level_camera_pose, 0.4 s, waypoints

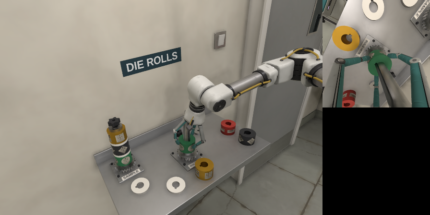R 71 550 656, -15 97 20, -57 -25 78, 68, tips 0 -29 198, 39 24 199, -41 24 199. Base. Camera 1444, -5 48 88, 100 10 0
R518637414485597520443475578068t500500500i500500500m500500500 B500500500

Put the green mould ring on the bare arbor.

R518640414485597520443475578054t500517496i468484492m535486492
